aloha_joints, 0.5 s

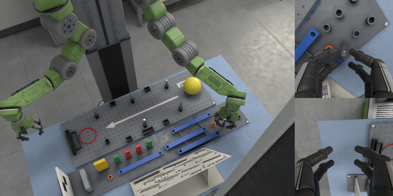R joints 62 -27 78 55 131 133 -21, 259 -533 140, 0 0 -100, 0 100 0, 49, tips 18 -32 147, 18 32 147, -18 32 147, -18 -32 147. L joints 19 33 21 35 146 106 -7, 603 373 61, 0 0 -100, 71 71 0, 22, tips 18 19 146, 18 -19 146, -18 -19 146, -18 19 146. Torso joints 802. Base. Camera 1010 -188 1325, -49 18 -85, 42 91 -5
[0.324, 0.568, 0.358, 0.605, 2.554, 1.853, -0.124, 0.17, 0.018, 0.019, 0.146, 0.018, -0.019, 0.146, -0.018, -0.019, 0.146, -0.018, 0.019, 0.146, 1.085, -0.480, 1.354, 0.961, 2.287, 2.319, -0.368, 0.39, 0.018, -0.032, 0.147, 0.018, 0.032, 0.147, -0.018, 0.032, 0.147, -0.018, -0.032, 0.147, 0.802, 0.000, 0.000, 0.000]

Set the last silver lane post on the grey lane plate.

[0.324, 0.566, 0.359, 0.607, 2.555, 1.852, -0.123, 0.09, 0.018, 0.013, 0.146, 0.018, -0.012, 0.146, -0.018, -0.012, 0.147, -0.018, 0.013, 0.146, 1.085, -0.479, 1.354, 0.961, 2.288, 2.319, -0.368, 0.39, 0.018, -0.033, 0.147, 0.018, 0.033, 0.147, -0.018, 0.033, 0.147, -0.018, -0.033, 0.147, 0.802, 0.000, 0.000, 0.000]
